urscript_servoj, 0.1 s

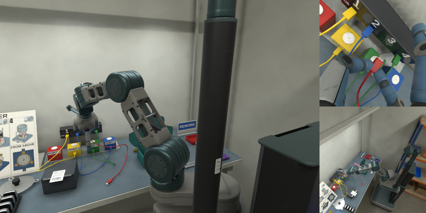R joints -62 32 30 86 22 31 106, 678 330 140, 58 -3 -81, -6 -100 0, 8, tips 0 -12 155, 98 0 156, 0 15 158, -97 0 156. Torso joints 570. Base. Camera -309 400 543, 86 -44 -27, -45 -89 0
servoj([-1.0786, 0.5529, 0.5229, 1.4937, 0.3847, 0.5489, 1.8550])
rq_move(242)
set_thumb([0.000, -0.012, 0.155])
set_index([0.098, 0.000, 0.156])
set_middle([0.000, 0.015, 0.158])
set_ring([-0.097, 0.000, 0.156])
set_torso([0.570])
set_base([0.000, 0.000, 0.0000])

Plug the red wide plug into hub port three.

servoj([-1.0510, 0.5360, 0.5915, 1.4563, 0.3668, 0.5116, 1.8640])
rq_move(255)
set_thumb([0.000, 0.019, 0.130])
set_index([0.097, 0.000, 0.156])
set_middle([0.000, -0.034, 0.110])
